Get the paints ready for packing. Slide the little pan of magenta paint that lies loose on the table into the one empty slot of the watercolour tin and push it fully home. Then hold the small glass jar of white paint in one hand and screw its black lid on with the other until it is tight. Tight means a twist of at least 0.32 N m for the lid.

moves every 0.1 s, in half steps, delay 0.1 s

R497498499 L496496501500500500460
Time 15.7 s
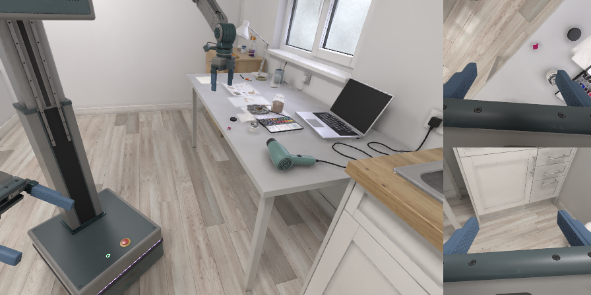C531 R433584315592539490495487401110e307567370 L506577504500600500559500581110e463478571

L496496501500486500460
L496496501500466500460
L497496499500438500500
L497496499500414500500
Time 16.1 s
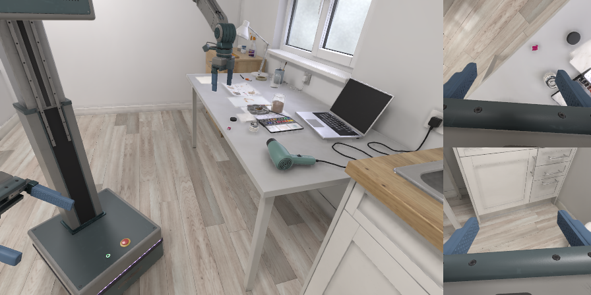C531 R433584315592539490495487401110e307567370 L505577504500600500551500586109e464478571

L497496499500392500460
L497496502500376500460
L497496502500372500474
L498496501502378499500
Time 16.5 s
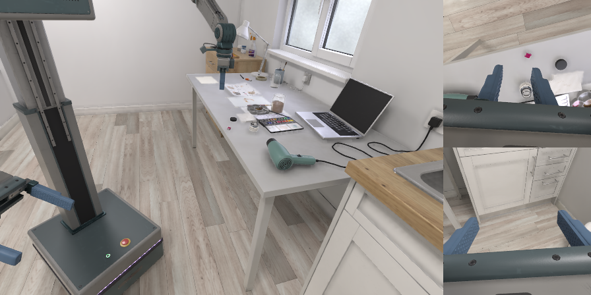C531 R433584315592539490495487401110e307567370 L506577504500600500495500600034e463479571

L497498499500396500500
L497496499500416500500
L496500505500440500500
L497506509500460500500e510478493
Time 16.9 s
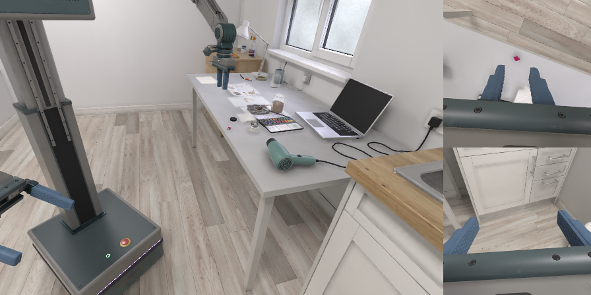C531 R433584315592539490495487401110e307567370 L506577504499600500442500581034e463479571

L497516517500472500500e512476492
L499528527500474500500
L499540539502470499500
L500550550501464497500e502494499
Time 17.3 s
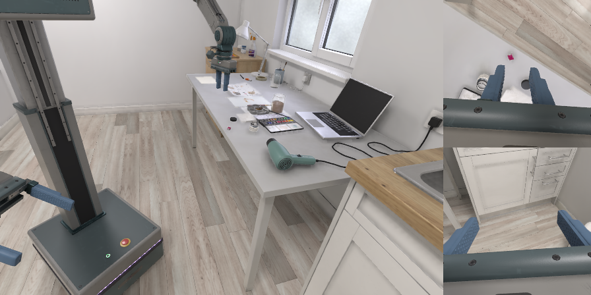C531 R433584315592539490495487401110e307568370 L506581507499600500428500570034e464476571

L501556557501458497500e474536515
L506558556499456498500
L509556547500458500500
L513550537500462500500
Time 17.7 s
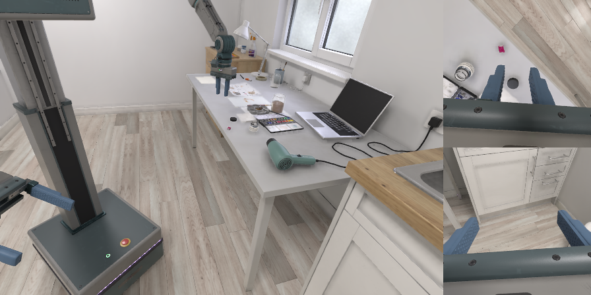C531 R433584315592539490495487401110e307567370 L507590515500600500414500552034e461481573

L512540526500468500500
L510530515500476500500
L507518507
L504508502502492499500
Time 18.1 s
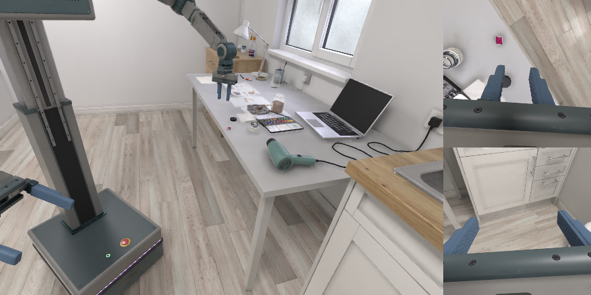C531 R433584315592539490495487401110e307567369 L509597520500600500407500536034e452497575

hold
hold
hold
hold
hold
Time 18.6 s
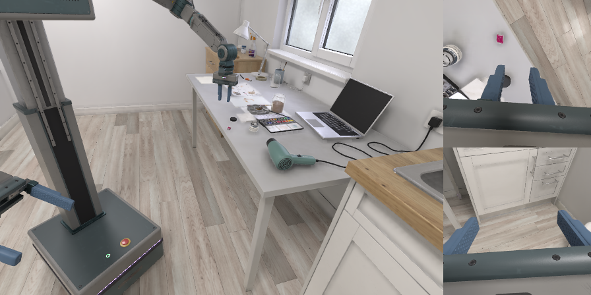C531 R433584315592539490495487401110e307567369 L509598520500600500406500534034e450501574

L497496499
L494494499
hold
hold
L496494501
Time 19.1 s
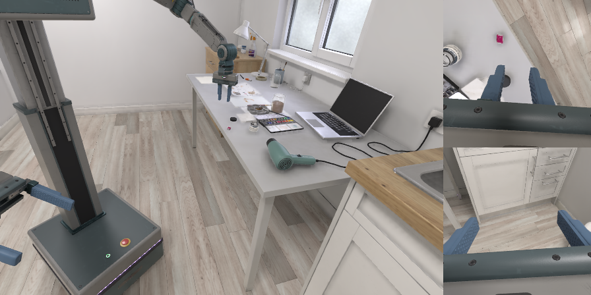C531 R433584315592539490495487401110e307567369 L509597520500600500406500534034e450500575

hold
hold
hold
L497498499
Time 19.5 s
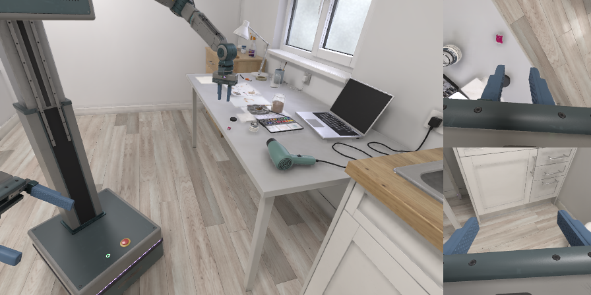C531 R433584315592539490495487401110e307567369 L509597520500600500406500534034e451499575

R497496499e501506497 L497504499e500510500
Re498514494 L497512499e500518500
Re497522492 L497522499e500526500
Re497530488 L497530499e500534500
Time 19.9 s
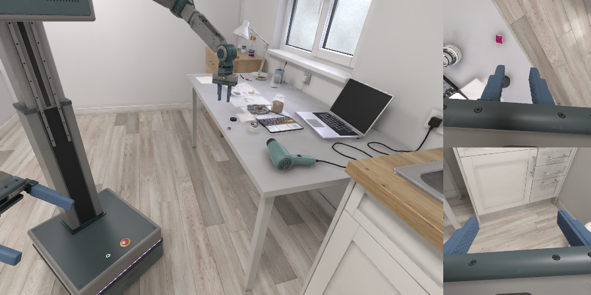C531 R433584315592539490495487401110e307568369 L509599520500600500406500534034e451500575

Re496536486 L497538499e500540500
Re496542483 L498544501e500546500
Re497546481 L498548501e500550500
Re497548478 L497550499e500552500
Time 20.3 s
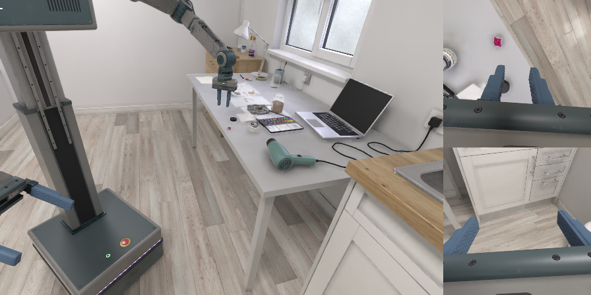C531 R433584315592539490495487401110e306573367 L509605520500600500406500534034e451506575

Re497548478 L497550499e500554500
Re497546478 L497548499e500552500
Re498542479 L497544499e500548500
Re500536481 L497538499e500542500
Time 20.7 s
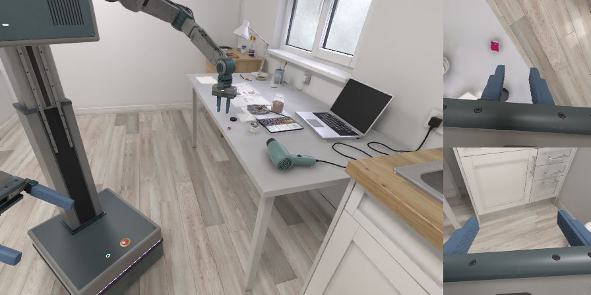C531 R433584315592539490495487401110e306581364 L509614520500600500406500534034e451515575

R497498499e502530484 L497530499e500536500
R497500499e502522489 L498522501e500528500
Re501514494 L498512501e500518500
hold
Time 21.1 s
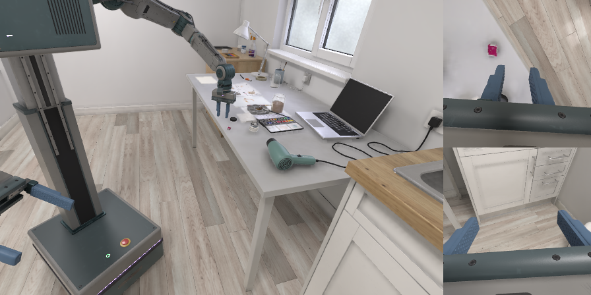C531 R433584315592539490495487401110e306586361 L509619520500600500406500534034e451520575

L497500499
hold
hold
L499498498
